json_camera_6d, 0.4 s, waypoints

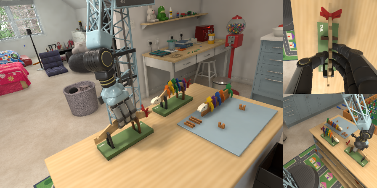R -75 111 763, 29 85 45, 59 21 -78, 1, tips 0 -14 175, 30 10 177, 0 10 178, -30 11 177. Camera 542, -10 -89 -44
{"arm": {"position": [-0.075, 0.111, 0.763], "rotation": [0.752, -0.490, 0.441, 0.594, 0.213, -0.776], "gripper": 0.001, "thumb": [0.000, -0.014, 0.175], "index": [0.030, 0.010, 0.177], "middle": [0.000, 0.010, 0.178], "ring": [-0.030, 0.011, 0.177]}}

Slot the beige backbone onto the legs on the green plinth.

{"arm": {"position": [-0.070, 0.113, 0.767], "rotation": [0.752, -0.490, 0.441, 0.594, 0.213, -0.776], "gripper": 0.000, "thumb": [0.000, 0.011, 0.162], "index": [0.030, -0.004, 0.171], "middle": [0.000, -0.005, 0.171], "ring": [-0.030, -0.002, 0.172]}}
